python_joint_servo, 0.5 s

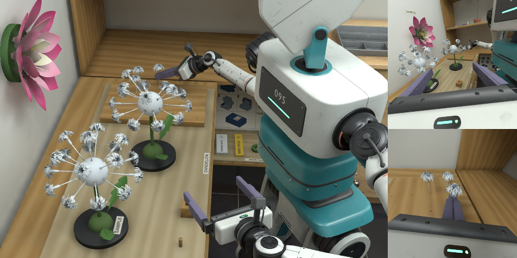R joints -27 20 76 83 -112 42 -43, 170 -815 844, 62 -62 -47, -71 -71 0, 1. L joints 50 72 -66 119 156 -45 90, 360 79 1064, -1 -98 -17, -100 1 0, 128. Torso joints 391. Base. Camera 781 881 1924, -33 -73 -60, -91 41 1
right.servo_j([-0.469, 0.351, 1.329, 1.443, -1.958, 0.733, -0.745])
right.gripper.move(0.001)
left.servo_j([0.879, 1.261, -1.155, 2.078, 2.720, -0.786, 1.576])
left.gripper.move(0.128)
torso.move(0.391)
base.move(0.000, 0.000, 0.000)

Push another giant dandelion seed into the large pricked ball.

right.servo_j([-0.528, 0.293, 1.416, 1.727, -1.834, 0.935, -0.513])
right.gripper.move(0.000)
left.servo_j([0.879, 1.261, -1.155, 2.078, 2.720, -0.785, 1.577])
